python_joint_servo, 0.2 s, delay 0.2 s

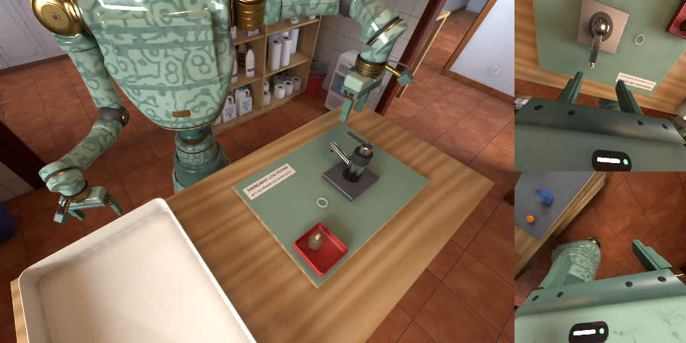R joints 5 -1 13 100 134 126 122, 362 -307 787, 0 0 -100, 0 -100 0, 110. L joints 74 95 -66 113 130 -113 86, 333 495 1100, 0 1 -100, 51 -86 -1, 60. Torso joints 400. Base. Camera 828 131 1505, -62 13 -78, 17 99 3
right.servo_j([0.094, -0.025, 0.229, 1.749, 2.338, 2.199, 2.132])
right.gripper.move(0.110)
left.servo_j([1.286, 1.660, -1.146, 1.966, 2.269, -1.980, 1.502])
left.gripper.move(0.060)
torso.move(0.400)
base.move(0.000, 0.000, 0.000)

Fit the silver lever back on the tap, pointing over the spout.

left.servo_j([1.274, 1.727, -1.139, 2.112, 2.292, -1.951, 1.572])
